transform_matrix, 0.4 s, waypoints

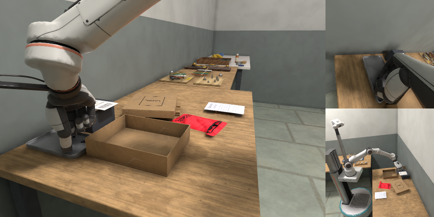R 788 293 3, 0 0 -100, 82 -58 0, 0, tips 24 55 155, 26 81 157, 9 61 105, -14 57 94, -30 56 85. Base. Camera 303 551 283, 54 -78 -33, -82 -57 1
matrix: 0.578 0.816 0.003 0.788 0.816 -0.578 0.001 0.293 0.003 0.001 -1.000 0.003; gripper: 0.000; thumb: 0.024 0.055 0.155; index: 0.026 0.081 0.157; middle: 0.009 0.061 0.105; ring: -0.014 0.057 0.094; little: -0.030 0.056 0.085
base: 0.000 0.000 0.000

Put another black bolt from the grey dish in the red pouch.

matrix: 0.579 0.816 0.002 0.788 0.816 -0.579 0.001 0.293 0.002 0.001 -1.000 0.001; thumb: 0.025 0.058 0.153; index: 0.027 0.076 0.155; middle: 0.009 0.061 0.101; ring: -0.014 0.057 0.091; little: -0.030 0.056 0.082
